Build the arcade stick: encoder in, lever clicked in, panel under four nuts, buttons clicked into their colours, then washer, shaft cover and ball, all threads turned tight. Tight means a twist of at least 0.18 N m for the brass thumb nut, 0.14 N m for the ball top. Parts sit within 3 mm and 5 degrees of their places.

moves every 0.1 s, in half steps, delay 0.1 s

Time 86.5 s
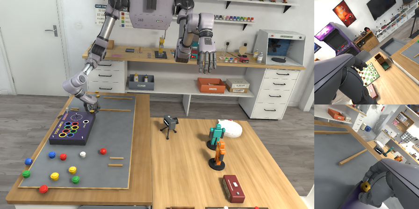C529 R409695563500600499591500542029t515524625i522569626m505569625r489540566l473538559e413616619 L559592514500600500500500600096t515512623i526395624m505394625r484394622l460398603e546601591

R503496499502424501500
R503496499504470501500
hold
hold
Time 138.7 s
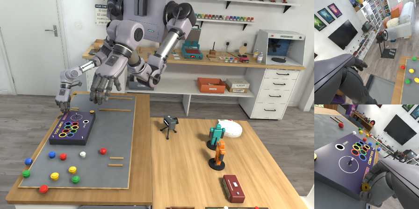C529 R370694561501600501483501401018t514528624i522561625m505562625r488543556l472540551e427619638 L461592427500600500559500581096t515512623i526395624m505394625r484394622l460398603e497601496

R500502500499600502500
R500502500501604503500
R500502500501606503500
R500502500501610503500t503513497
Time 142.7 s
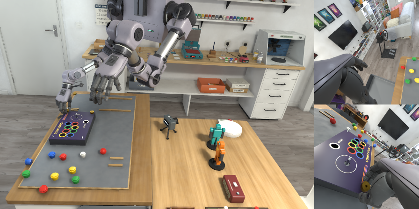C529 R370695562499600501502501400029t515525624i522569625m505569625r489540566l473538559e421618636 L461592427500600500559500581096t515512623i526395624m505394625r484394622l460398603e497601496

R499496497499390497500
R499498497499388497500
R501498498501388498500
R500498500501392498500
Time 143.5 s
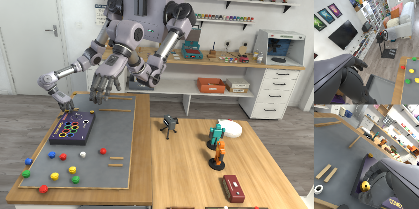C529 R370695562500600499600500498029t515525624i522569625m505569625r489540566l473538559e407616599 L461591427500600500559500581096t515512623i526395624m505394625r484394622l460398603e497601496

hold
hold
Rt500499500
Rt500503500i500496500m500497500
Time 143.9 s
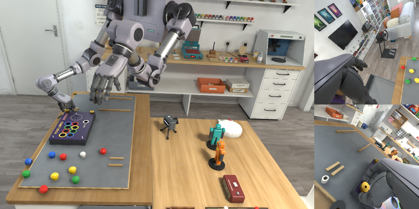C529 R370694562501600500599500516029t515525624i522569625m505569625r489540566l473538559e407616594 L461592427500600500559500581096t515512623i526395624m505394625r484394622l460398603e497601496

R497498501500502500500t500504500i500495500m500495500
Ri500495500
Rt500503500i500497500m500496500
R500500500500502500500t500499500i500499500m500499500
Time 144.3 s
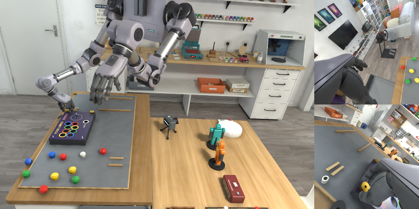C529 R370694562501600500599499515022t515528624i522565626m505565625r489540566l473538559e407616594 L461592427500600500559500581096t515512623i526395624m505394625r484394622l460398603e497601496

Rt501512497i499493498m500495498r500500499l500500499
Rt503528490i499485495m500487494r500500497l500500497
R500500500500508500500t504538482i498479492m500482491
R500500500499544502500t504534484m500484492r500500497l500500498
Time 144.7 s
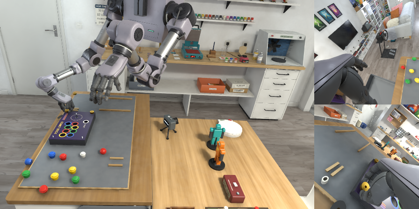C529 R370694562500600500599500514017t515531624i522564625m505562625r489540565l473538558e407616594 L461592427500600500559500581096t515512623i526395624m505394625r484394622l460398603e497601496

R500500500499584502500t504532486m500484493r500500497l500500498
R502500501500602500500t504528488i499483494m500486494r500500497l500500498
R500500500500606500500t504523491i499485495m500489495r500500497l500500498
R500500500498606499500t504518494i499488497m500491497r500501497l500501498
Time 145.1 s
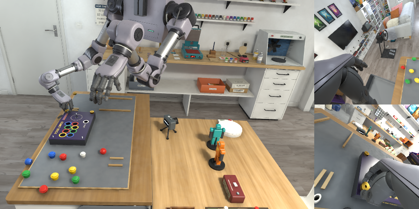C529 R370694562499600501593501463016t514532624i522564625m505562624r489540561l473538555e407617609 L461592427500600500559500581096t515512623i526395624m505394625r484394622l460398603e497601496

R500500500498604499500t503513496i499491498m500494498r500501497l500501498
R502500501497606501500t502511497i499492498m500495499l500501498
R502500501497606501500t501508498i499493498m500496499r500501498l500501498
R502500501497604501500t501506498i500494498m500497499
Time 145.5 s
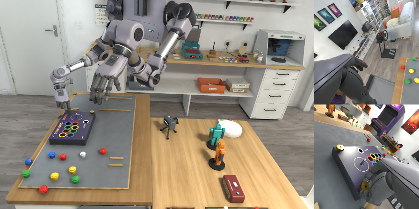C529 R370694562500600501540501408017t515531624i522564626m505562625r488541557l473539552e415617632 L461592427500600500559500581096t515512623i526395624m505394625r484394622l460398603e497601496

R500502500499604502500r500502499l500501499
R500500500499606502500t502508498
R500500500499604502500t502513497i499492498m500495498
R503500499501602503500t503520494i499488497m500492497
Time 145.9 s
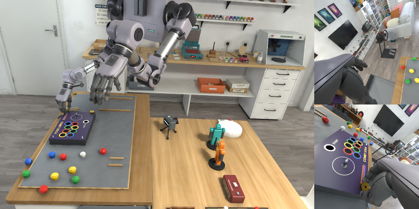C529 R370694562501600500463501407018t515530624i522564625m505562625r488543556l472540551e432620638 L461591427500600500559500581096t515512623i526395624m505394625r484394622l460398603e497601496

R501500498501602503500t503520493i499487496m500491496
R501500498501602503500t503518494i499488496m500492497
R501500496501602503500t503515496i499490497m500494498
R501500496501604503500t503513496i499491497m500495498
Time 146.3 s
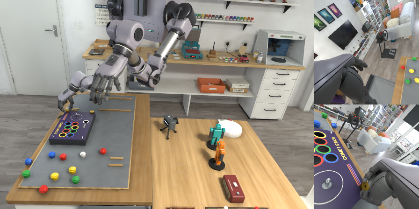C529 R370694562501600499409501458017t514531624i522564626m505561625r488543556l472540551e448624628 L461592427500600500559500581096t515512623i526395624m505394625r484394622l460398603e497601496

R499500497502606501500t503512497i499492498m500496498
R499500497502606501500t503510497i499493498m500497498
R499500497504604501500t503509498i499494498m500497499
R499500497504604501500m500498499
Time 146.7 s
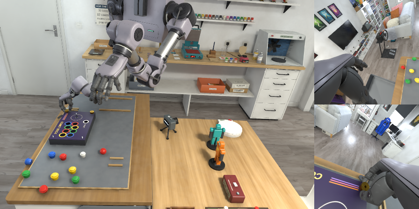C529 R370694562501600499406501534017t514530624i522563626m505561625r488543556l472540551e450626610 L461592427500600500559500581096t515512623i526395624m505394625r484394622l460398603e497601496

R499498497503604499500t504512497i499493498m500497499
R499498497503604499500t504514496m500496499
R499498497503600499500t504515496i499492498
R497498497503566499500
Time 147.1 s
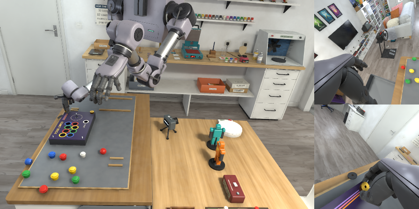C529 R370694562500600499465501594017t515530624i522564626m505562625r488543556l472540551e435624590 L461592427500600500559500581096t515512623i526395624m505394625r484394622l460398603e497601496

R496498499503526499500t503513496i499491497m500495498
Rt503511497i499492498m500495498
Rt503510497m500496498
R498498499500500500500t502508498i499494498m500497499
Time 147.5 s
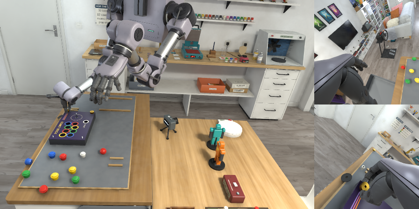C529 R370694562500600500485500599017t515530624i522564626m505562625r488543556l472540551e432623588 L461592427500600500559500581096t515512623i526395624m505394625r484394622l460398603e497601496

Rt501503499i500498499m500499499
R498498499500494500500t500501500i500501500m500501500
R498500499500460500500t500499500
R498500499500420500500i500501500m500501500
R502500501500400500500t500499500
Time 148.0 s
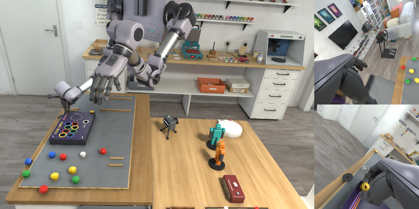C529 R370694562500600500473500596021t515529624i522565626m505564625r488543556l472540551e435623590 L461591427500600500559500581096t515512623i526395624m505394625r484394622l460398603e497601496

R503500499499394502500t500498500i500503500m500502500
R502500501499394502500t500495500i500504500m500506500r500499502l500499502
R502502501500396500500r500498506l500499504
R500500500498398499500t500498500m500503500r500497507l500499504
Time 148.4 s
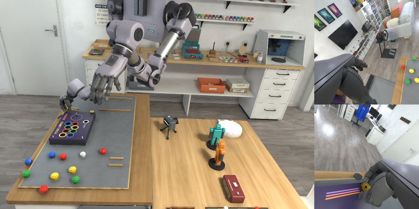C529 R370694562501600501413500550026t515526624i522568626m505567625r488543556l472540551e448626605 L461592427500600500559500581096t515512623i526395624m505394625r484394622l460398603e497601496

R502500501497396501500r500498506l500499505
R501500503497394501500t500501500r500500504l500499504
R501500503498396499500r500500503l500499503
R499500502498400499500l500499502
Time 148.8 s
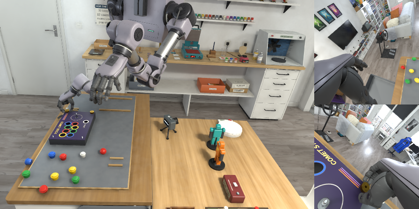C529 R370694562500600501403500474031t515524624i522570626m505570625r489540564l473538557e450625623 L461592427500600500559500581096t515512623i526395624m505394625r484394622l460398603e497601496

R499500502498398499500
R499500502499398497500
R498498499499396497500
R498498499499396497500
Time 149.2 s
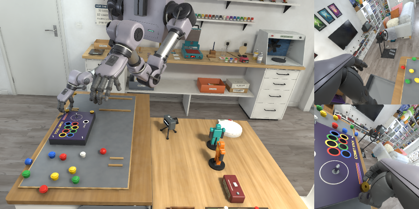C529 R370694562499600501448501415030t515524624i522570626m505570625r489540566l473537559e438621636 L461592427500600500559500581096t515512623i526395624m505394625r484394622l460398603e497601496

R500500500499396497500
R500500500499394496500
R501498498499394496500
R499496497499394496500
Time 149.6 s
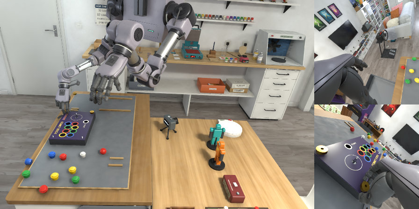C529 R370694562498600501522501402030t515524624i522570626m505570625r489540566l473537559e419617635 L461592427500600500559500581096t515512623i526395624m505394625r484394622l460398603e497601496

R500498500499396496500
R501498498501394496500
R501498498501394496500
R501498498503396497500
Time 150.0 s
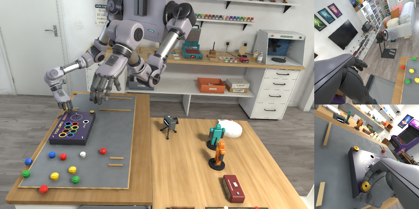C529 R370694562499600499590501456030t515524624i522570626m505570625r489540566l473537559e407617610 L461592427500600500559500581096t515512623i526395624m505394625r484394622l460398603e497601496

R503498499503398499500
R503496497503428499500
hold
R502498501503494499500
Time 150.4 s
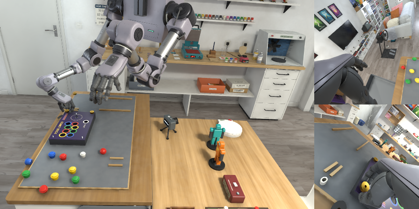C529 R370694562500600499599501515030t515524624i522570626m505570625r489540566l473537559e407616595 L461591427500600500559500581096t515512623i526395624m505394625r484394622l460398603e497601496

R502500501
hold
hold
hold
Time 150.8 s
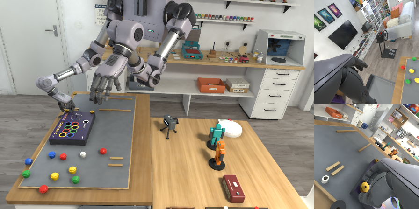C529 R370694562500600500599500515030t515524624i522570626m505570625r489540566l473537559e407616594 L461592427500600500559500581096t515512623i526395624m505394625r484394622l460398603e497601496

Rt500503500i500496500m500497500
R498502499500502500500t500505500i499494500m500495500
Ri499494500m500495500
R499500502t500504500m500496500
R499500502500502500500t501511497i499493498m500495498r500500499l500500499
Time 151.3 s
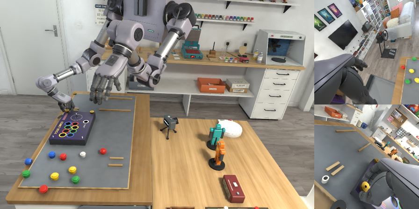C529 R370694562500600500599500515022t515528624i522565626m505565625r489540566l473537559e407616594 L461592427500600500559500581096t515512623i526395624m505394625r484394622l460398603e497601496

R500500500t503525491i499486495m500489495r500500497l500500498
Rt504531486i499482493m500487493l500500497
R500500500500508500500t503523491i499486495m500491496r500500497
R500500500500544500500t502516495i499490497m500495498r500500497l500500498
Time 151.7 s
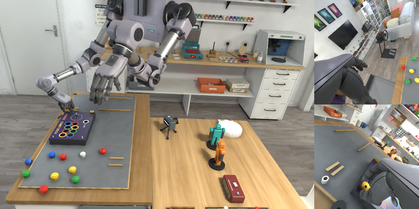C529 R370694562500600500599500513016t515531624i522564625m505562624r489540563l473537557e407616595 L461592427500600500559500581096t515512623i526395624m505394625r484394622l460398603e497601496

R499498502500584500500t503514495i499491497r500500497l500500498
R501498503500602500500m500496498r500500497l500500498
R502500501500606500500m500495498r500501497l500500498
R502500501498606499500t503518494i499489496m500493497r500501497l500501498
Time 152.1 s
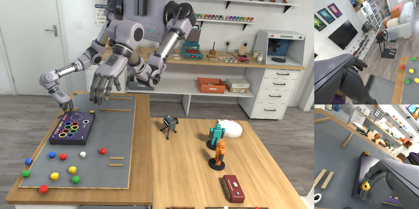C529 R370694562500600501593501463017t514531623i522564625m505563624r489540560l473537555e407617609 L461592427500600500559500581096t515512623i526395624m505394625r484394622l460398603e497601496

R502498501497606501500t504522492i499487495m500492496l500501498
R502498501497604501500t504523491i499486495m500491496r500501499
R500498500497604501500t504527490i499484495m500489496r500501499l500501499
R500498500498606499500t505528489i499483495m500488496r500501499l500501499
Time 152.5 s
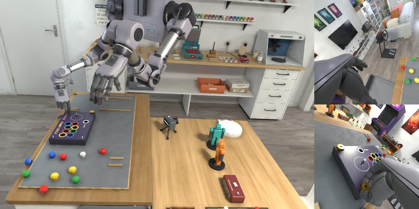C529 R370694562500600501540501408017t514531623i522564625m505562624r488541557l473538552e415617631 L461592427500600500559500581096t515512623i526395624m505394625r484394622l460398603e497601496

R501498498497606501500r500501499l500501499
R501500498499604502500t505525490i499484494m500489495l500501499
R501500498501606503500t503520493i499487496m500493497l500501499
R501498498501604503500t503515495i499490497m500495498
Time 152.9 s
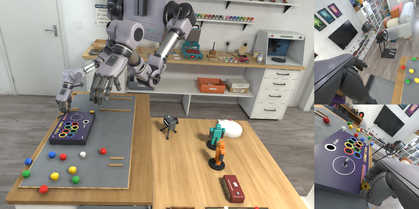C529 R370694562501600500464501407016t515531624i522564626m505561624r488543556l472539551e432620638 L461592427500600500559500581096t515512623i526395624m505394625r484394622l460398603e497601496

R501498498501600504500t502512497i499492498m500497499
R501500498501604503500t502510497m500498499
R501500498501606503500t502509498i499493498
R499500497501606503500
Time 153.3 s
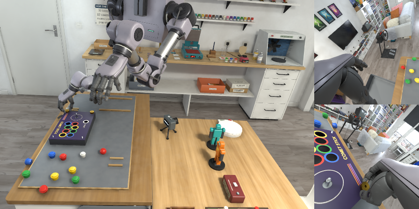C529 R370694562502600500406501467018t515530624i522564626m505562625r488543556l472540550e450625624 L461592427500600500559500581096t515512623i526395624m505394625r484394622l460398603e497601496

R499500497501606503500t502513496i499491497m500496499
R499498497502606501500t502516495i499490497
R499498497502606501500t503517495m500495499
R498498499504604501500i499490497m500495498
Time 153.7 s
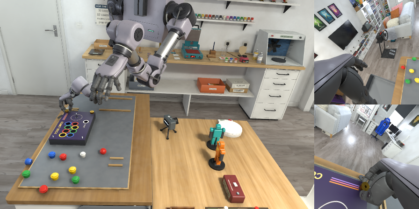C529 R370694562501600499406501534017t515530624i522563625m505562625r488543556l472540550e450626610 L461592427500600500559500581096t515512623i526395624m505394625r484394622l460398603e497601496

R498498499503604499500
R496498499503604499500t503516495m500496498
R498498499503600499500
R498498499503566499500t503515496i499491498
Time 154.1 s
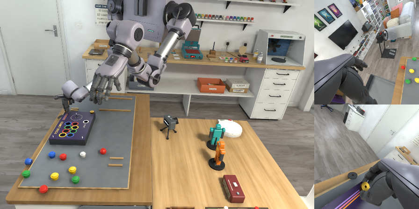C529 R370694562500600499457501590017t515530624i522563625m505562624r488543556l472540550e438625593 L461592427500600500559500581096t515512623i526395624m505394625r484394622l460398603e497601496

hold
hold
R498498499t504512496i499492497m500497499
Rt503507498i500495498m500499500
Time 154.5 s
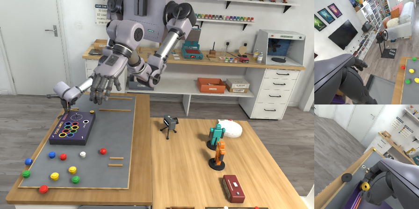C529 R370694562500600500485500599017t514530624i522563626m505562625r488543556l472540550e432623588 L461592427500600500559500581096t515512623i526395624m505394625r484394622l460398603e497601496

Rt501503500i500498500
R498498499500496500500t499500500i500500501m500500499
R498498499500460500500m500501500
R500500500500420500500t500500499i500501500
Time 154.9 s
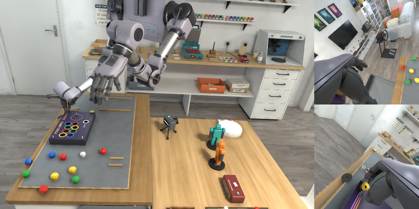C529 R370694562500600500480500598020t514529624i522565627m505564625r488543556l472540550e435623590 L461592427500600500559500581096t515512623i526395624m505394625r484394622l460398603e497601496

R502502501500400500500t500499500i500501499m500500499
R502502501499396502500t500498500i500503499m500502499
R502500501499394502500t500495500i501506499m500505500r500499502l500499502
R504500501500394500500t501495500i500504500r500499505l501498505
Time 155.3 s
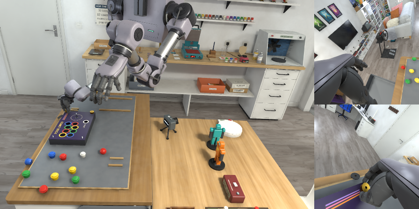C529 R370694562500600500419500559024t514527624i522567626m505566624r488543556l472540551e448626605 L461591427500600500559500581096t515512623i526395624m505394625r484394622l460398603e497601496

R500500500498396499500t501498500i500502500r500499506l501498505
R501502503498392499500r500499506l500499505
R501500503497394501500t500501500r500499505l500500504
R502500501497396501500l500500503
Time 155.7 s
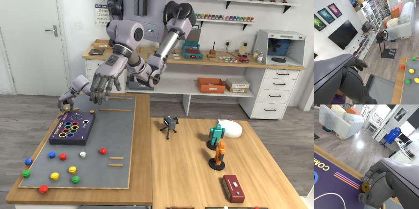C529 R370694562501600501400501494031t515523624i523570626m505569625r489541562l473538556e450626619 L461592427500600500559500581096t515512623i526395624m505394625r484394622l460398603e497601496

R499500502498396499500
R499500502498398499500r500500501
R499498502499398497500
R500500500499398497500
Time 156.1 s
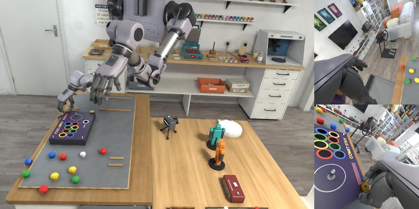C529 R370694562499600501440500420030t515524624i523570626m505569625r489540565l473538559e438621636 L461592427500600500559500581096t515512623i526395624m505394625r484394622l460398603e497601496

R498498499497396497500
R500498500497396495500
R500498500499394496500
R499498497499394497500
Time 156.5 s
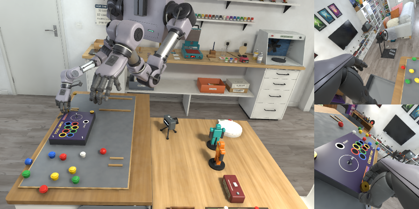C529 R370694563499600501513501401030t515524624i523570626m505569625r489540566l473538559e418617635 L461592427500600500559500581096t515512623i526395624m505394625r484394622l460398603e497601496

R499498497499394497500
R500498500501394496500
R501498498501396496500
R501498498501394496500
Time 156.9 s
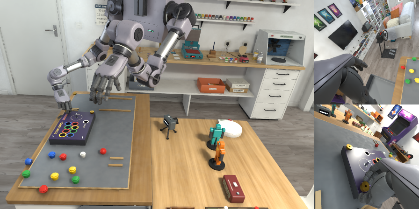C529 R370694562498600500573501432030t515524624i523570626m505569625r489540566l473538559e410617622 L461592427500600500559500581096t515512623i526395624m505394625r484394622l460398603e497601496

R501498498501392498500
R501498498503396499500
R503498499503430497500
R503496497503472497500
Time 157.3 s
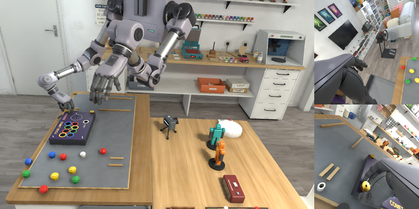C529 R370694562500600499600501509030t515524624i523570626m505569625r489540566l473538559e407616595 L461591427500600500559500581096t515512623i526395624m505394625r484394622l460398603e497601496

hold
R502500501
hold
hold
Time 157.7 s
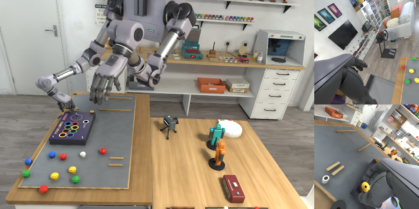C529 R370694562500600500599500515030t515524624i523570626m505569625r489540566l473538559e407615594 L461592427500600500559500581096t515512623i526395624m505394625r484394622l460398603e497601496

Rt500502500i500496500m500498501
R500502500t500505500i499494500m500496501
Ri499494500m500495500
R500500500500502500500t500504500m500495500
R500500500t500503499i500497499m500498499
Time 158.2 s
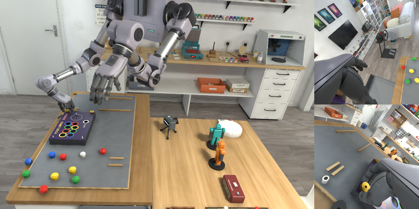C529 R370694562501600500599499515022t515528624i522565626m505566626r489540566l473538559e407615594 L461592427500600500559500581096t515512623i526395624m505394625r484394622l460398603e497601496

Rt502517494i499490496m500492496r500500498l500500499
R500500500499502502500t503530488i499483494m500486493r500500497l500500497
R500500500500510500500t504533486i499482493m500485493r500500497
R500500500500544500500t505534485i498481493m500485493r500500497l500500498
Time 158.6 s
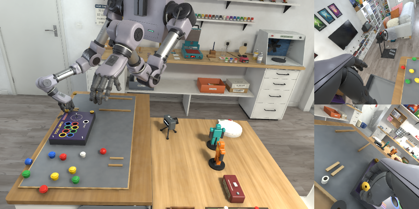C529 R370694562500600500599500513017t514531623i522563625m505562624r489540563l473538557e407616595 L461592427500600500559500581096t515512623i526395624m505394625r484394622l460398603e497601496

R500500500500582500500t506532486i499483494m500487494r500500497l500500498
R502498501500602500500t505528488i499484494m500488495r500500497l500500498
R500500500500604500500t505524490i499486495m500490495r500501497l500500498
R502500501498606499500t504520493i499488496m500492497r500501497l500501498
